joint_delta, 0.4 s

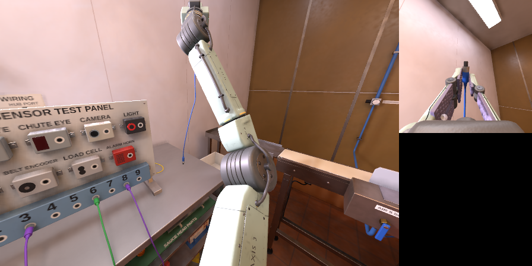R joints 52 114 -38 63 12 -37 44, 811 -259 1624, 72 -32 61, -40 -92 0, 13. Torso joints 582. Base. Head -22 19. Camera 243 -36 1353, 87 -36 -33, -38 -92 0

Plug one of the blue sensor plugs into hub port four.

R499500499499500501500487 B415556440
